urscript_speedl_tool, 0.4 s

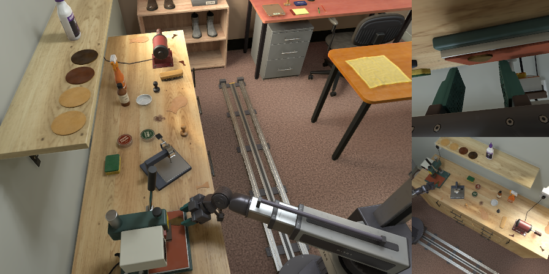R -96 1013 446, -76 64 -11, 14 0 -99, 48. Base. Camera 1077, -1 76 64, 100 2 0

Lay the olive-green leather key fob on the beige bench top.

speedl(in_tool([-0.004, 0.000, -0.003, 0.00, -0.01, 0.00]), a=5)
rq_move(124)
set_base([0.000, 0.000, 0.000])
